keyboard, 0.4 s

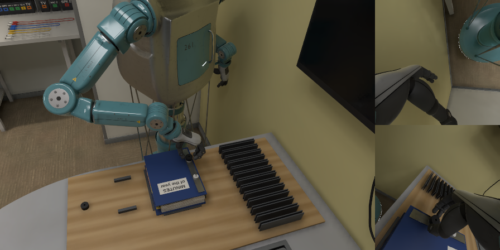R 21 749 693, 0 100 0, 100 0 7, 27, tips 14 26 124, 24 68 125, 6 67 125. L 151 806 1314, -53 59 61, -65 -75 15, 96, tips 15 12 123, 21 -106 124, 4 -106 125. Base. Camera 1592, 1 66 75, 100 -2 0

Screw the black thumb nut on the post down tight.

R> s2 q45 x1
